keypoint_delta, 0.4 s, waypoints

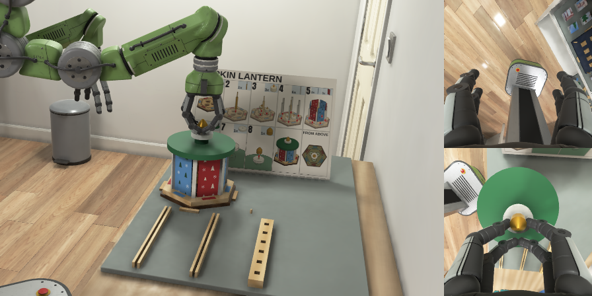R -20 454 1258, 0 100 0, 100 0 -1, 21, tips 18 -17 147, 18 19 146, -18 7 142, -18 -7 142. L -383 533 1652, 0 100 0, 65 0 -76, 126, tips 18 74 147, 18 -74 147, -18 -74 147, -18 74 147. Base. Camera 657, 3 37 93, 100 -7 0

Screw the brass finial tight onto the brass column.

R490500504521500516480500484t500513495i500483494m500497499r500503499 L500500500500500500500500500 B500500500
